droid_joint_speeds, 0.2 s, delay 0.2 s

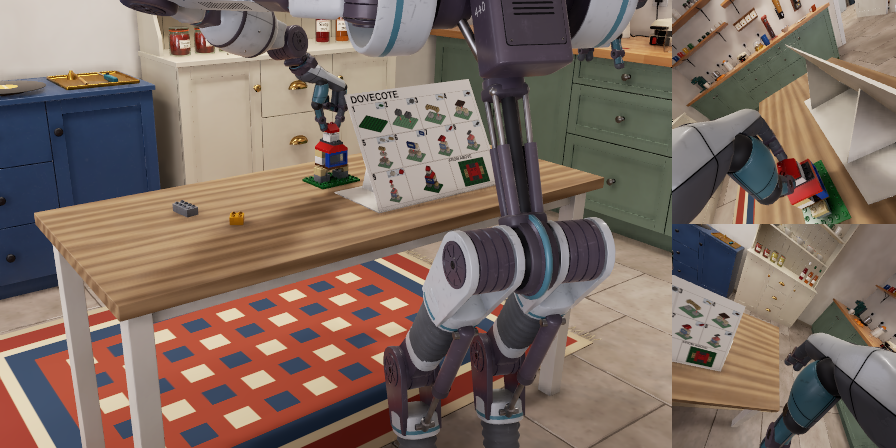R joints 39 145 -49 141 48 -4 75, 406 -489 352, 0 0 -100, 100 0 0, 119, tips 21 -14 152, 30 130 154, 6 130 155. L joints 118 52 -113 107 96 -31 -16, 686 124 163, 1 -4 -100, -43 90 -4, 13, tips 22 -35 153, 23 -81 155, 9 -56 79. Torso joints 457. Base. Camera -1159 608 594, 90 -25 -35, -26 -97 0

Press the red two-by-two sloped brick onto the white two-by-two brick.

[0.00, 0.00, 0.00, 0.00, 0.00, 0.00, 0.00, 0.00, 0.000, 0.000, 0.000, 0.000, 0.000, 0.000, 0.000, 0.000, 0.000, -0.02, 0.00, 0.00, -0.01, -0.01, 0.01, -0.01, 1.00, 0.000, 0.000, 0.000, 0.000, 0.000, 0.000, 0.000, 0.000, 0.000, 0.000, 0.000, 0.000, 0.00]
